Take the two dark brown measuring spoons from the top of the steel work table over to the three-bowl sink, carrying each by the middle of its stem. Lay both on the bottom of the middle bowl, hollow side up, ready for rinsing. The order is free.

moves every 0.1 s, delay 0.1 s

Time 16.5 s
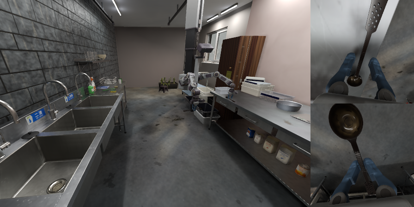C521 R598629538499600500521500402007e598553599 L775649684500600500400500494028e724564711

L500510499
hold
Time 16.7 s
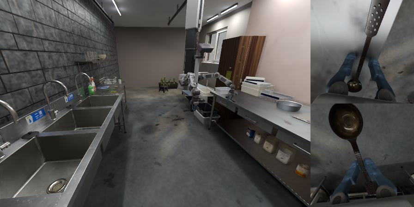C521 R598629538499600500521500402007e598553599 L775651684500600500400500495022e724566711

hold
L500502500
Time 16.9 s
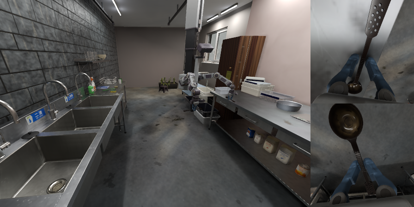C521 R598629538499600500521500402007e598553599 L775651684500600500400500495010e724566711

hold
hold
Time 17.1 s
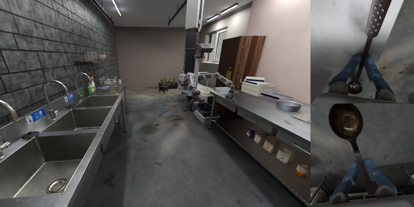C521 R598629538499600500521500402007e598553599 L775651684500600500400500495007e724566711

L500501500500500500497
hold
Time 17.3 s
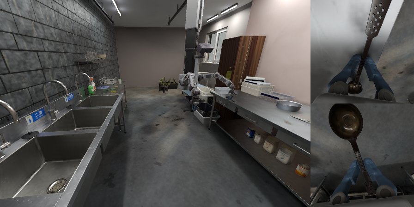C521 R598629538499600500521500402007e598553599 L775651684500600500400500495007e724566711

hold
R506499507500499500500 L500493500
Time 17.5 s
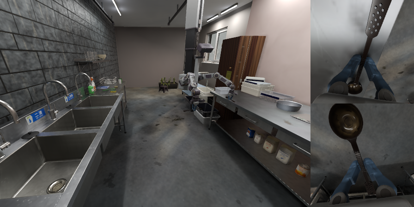C521 R598629538499600500521500402007e598553599 L775651684500600500400500495007e724566711

R514498515500497500500 L499483499499499500500
R528496529500494500500 L496466497
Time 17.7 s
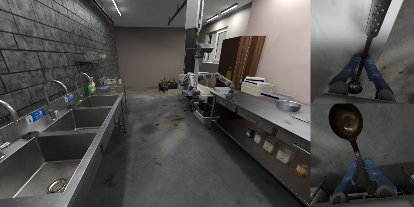C521 R599629539499600500522500402007e599552600 L775650684500600500400500495007e724565711

R539494541500491500500 L490453494500498500500
R547493551500489500500 L478451486500493500500
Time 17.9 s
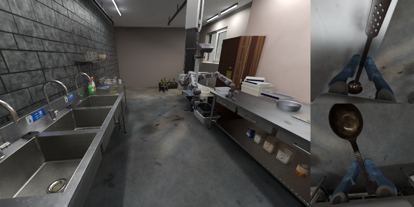C521 R603629543499600500524500403007e601550601 L774646683500600499400500494007e724563711

R551492556500489500500 L465458478500486501500
R552492558501488500500 L453470470500481501500
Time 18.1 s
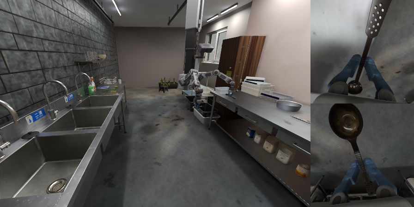C521 R613627553500600499532499405007e610542609 L770636681500600499401500489007e720553711

R553492559501488500500 L445479465500478501500
R553492559501488500500 L440485462501477501500
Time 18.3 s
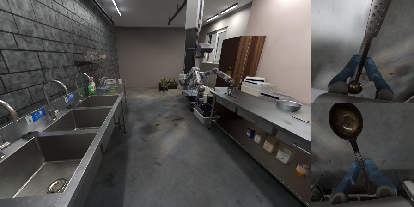C521 R619626559500600499536499407007e613540612 L764633677500600499402500481007e718550711

R554493559501488500500 L438487461501477501500
R554493560501488500500 L437488461501477501500
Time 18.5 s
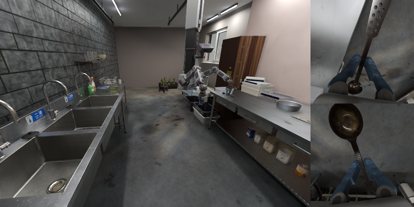C521 R629625570500600499543499410007e621535622 L753631670500600500406500466007e713544709

R554493560501488500500 L437489461500477501500e482487490
R554493559501488500500 L437489461500476500500e483490489
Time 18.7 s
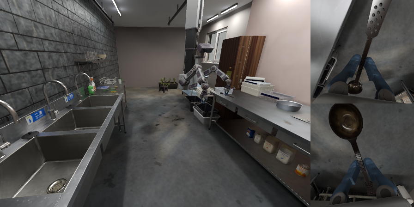C521 R636624577500600499547499412007e623534625 L745629665500600500409500458007e711543708

R554493559501488500500 L436489460500476500500
R553493558501488500500e506490534 L437489460500476500500
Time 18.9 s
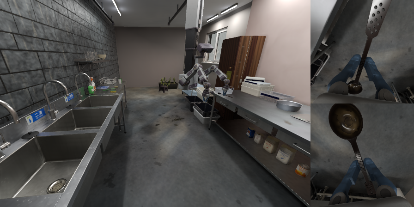C521 R646623588500600499554500416007e628531636 L733627658500600500417500444007e707540706

R551493556501488500500e498490525 L437489460500477501500
R543494547501490499500e493490515 L437490461500477501500
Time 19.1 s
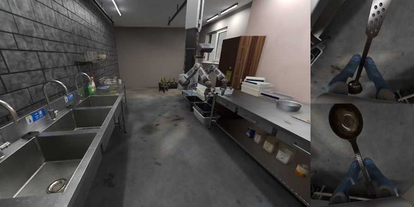C521 R652622594499600499558500418007e629531639 L726626653501600500423501436007e705540704

R534495537501492499500e494493508 L437489461500477501500
R521496523e496495503 L439489461500477501500
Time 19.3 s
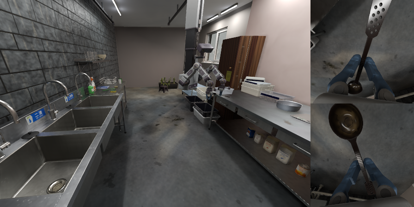C521 R660621603500600500563500422007e628529643 L714624646500600500434500425007e700540700

R512498512e497498500 L442490463500479501500
R505499505 L451492470500482501500
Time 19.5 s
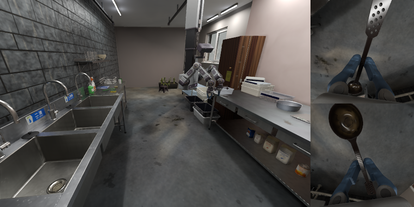C521 R662620606500600500565500424007e627528643 L705622640500600500443500418007e696540696

L463494477499487500500
L477497486499492500500
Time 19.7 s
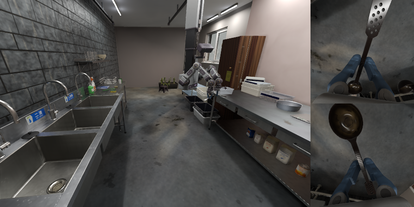C521 R663620606500600500565500424007e627528643 L698621636500600500450500413007e692541693

hold
hold
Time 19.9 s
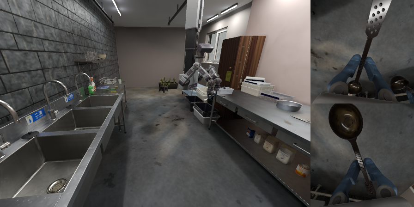C521 R663620606500600500565500424007e627528643 L695621635500600500453500412007e691542692

hold
hold
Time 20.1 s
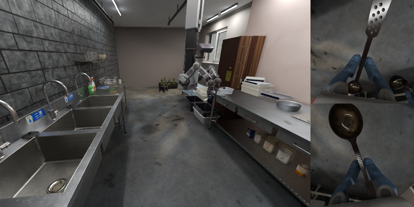C521 R663620606500600500565500424007e627528643 L695621634500600500453500412007e691542692

hold
B500498499
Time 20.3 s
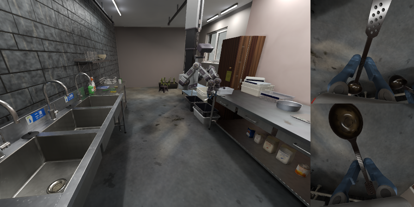C521 R663620606500600500565500424007e627528643 L695621634500600499453500412007e691542692

B499495499
B497493497
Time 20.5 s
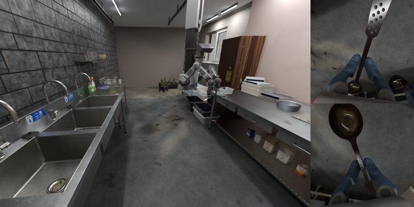C521 R663620606500600500565500424007e627528642 L695621634500600499453500412007e691542692

B494492496
B491490495
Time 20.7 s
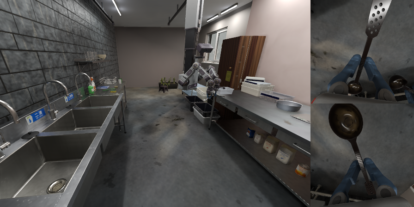C521 R661620605500600500564500423007e625528642 L693621633500600499453499412007e690542691

B489487494
B487484493
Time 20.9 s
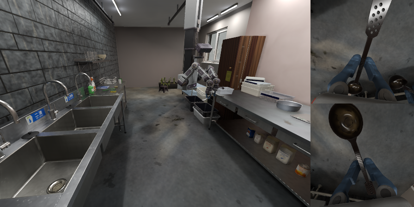C521 R657620605500600500564500423007e622528641 L690621633500600499452500412007e687542690

B485482491
B483479490
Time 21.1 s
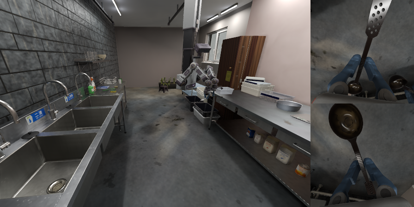C521 R650620603500600500563500422007e615528641 L683621631500600499451499413007e680542688

B482477489
B480474489
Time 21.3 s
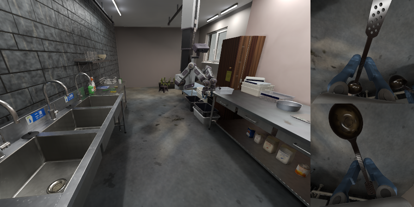C521 R644620602500600500562500421007e612528640 L678621630500600499450500413007e677542688

B478472488
B476470486
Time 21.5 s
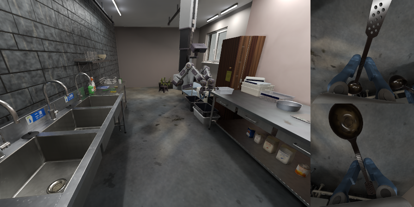C521 R636620601500600500560500420007e604528640 L670621627500600499448500414007e671542686

B475467485
B474464484
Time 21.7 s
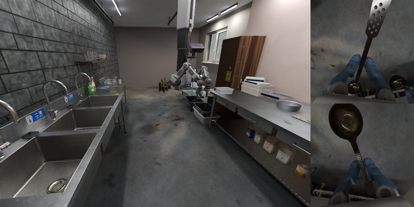C521 R623620599500600500558500419007e590528638 L657621625500600499446500416007e658542682

B473461484
B472459483
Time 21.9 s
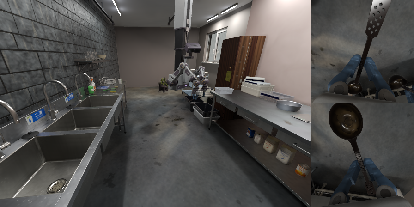C521 R611620597500600500556500417007e579528637 L646621622500600499444500417007e648542680

B470457482
B469454481
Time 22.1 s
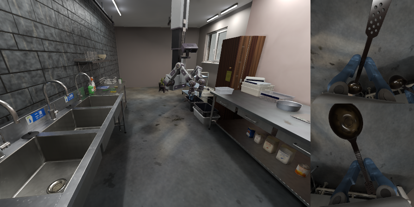C521 R601620595500600500555500416007e573528636 L637621620500600499443500418007e643542678

B469451480
B469449480
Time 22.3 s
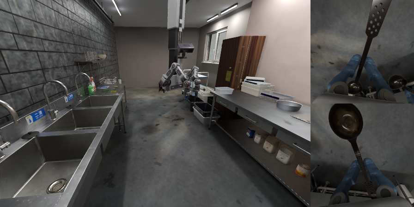C521 R587620594500600500552500415007e560528635 L623621617500600500441500420007e631542675

B468447479
B467445479
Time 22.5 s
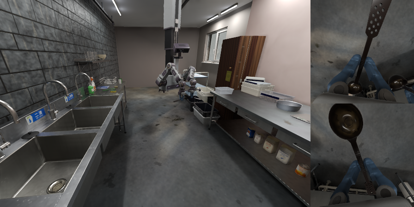C521 R568620591500600500549500413007e539528633 L604621613500600499438500422007e611542670

B467442479
B467440478
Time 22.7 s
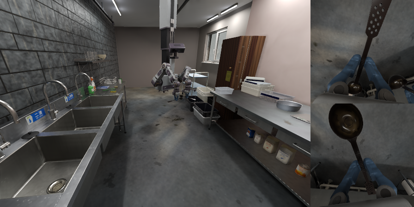C521 R551620589500600500547500412007e524528632 L588621610500600500435500424007e597542667

B468438477
B468436477
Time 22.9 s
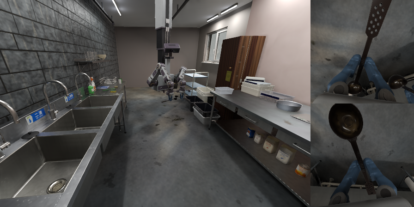C521 R533620587500600500544500410007e507528631 L571621606500600499433500426007e582542663

B468434477
B469433477
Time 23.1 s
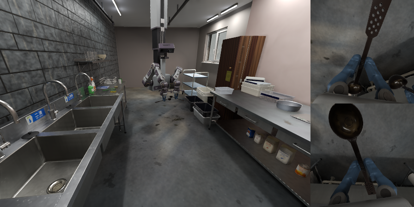C521 R515620584500600500541500409007e490528630 L553621603500600499430500428007e566542659

B470432477
B471431477
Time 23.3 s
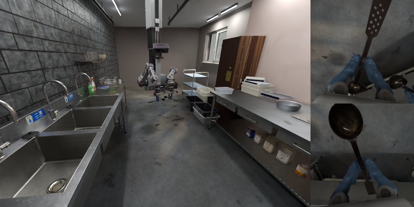C521 R496620582500600500538500407007e473528628 L535621599500600500428500431007e549542655

B471430477
B472429477
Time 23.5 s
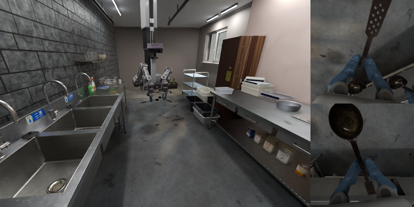C521 R482620581500600500535500406007e464528628 L521621597500600499426500432007e541542653

B473428477
B475428477
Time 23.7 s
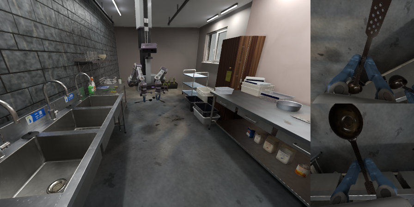C521 R462620579500600500532500405007e447528627 L502621594500600500424500435007e524542650

B477428477
B478429477
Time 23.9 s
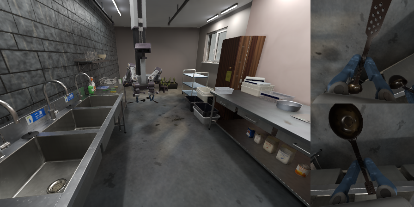C521 R443620577500600500529500404007e429528625 L484621591500600499422500437007e507542646

B479429478
B480430478
